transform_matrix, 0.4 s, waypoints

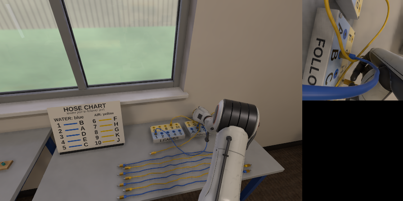R 754 -412 70, 49 -71 -50, 81 58 -3, 0, tips 22 50 156, 26 77 157, 9 64 89, -15 61 79, -31 59 72. Base. Camera 30 139 775, 82 -15 -56, -18 -98 0
matrix: -0.318 0.812 0.489 0.754 0.393 0.582 -0.712 -0.412 -0.863 -0.034 -0.504 0.070; gripper: 0.000; thumb: 0.022 0.050 0.156; index: 0.026 0.077 0.157; middle: 0.009 0.064 0.089; ring: -0.015 0.061 0.079; little: -0.031 0.059 0.072
base: 0.000 0.000 0.000

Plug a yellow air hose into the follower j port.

matrix: -0.318 0.812 0.489 0.754 0.390 0.582 -0.714 -0.413 -0.864 -0.036 -0.502 0.070; gripper: 0.004; thumb: 0.024 0.049 0.155; index: 0.027 0.087 0.157; middle: 0.009 0.062 0.104; ring: -0.014 0.057 0.093; little: -0.030 0.056 0.084
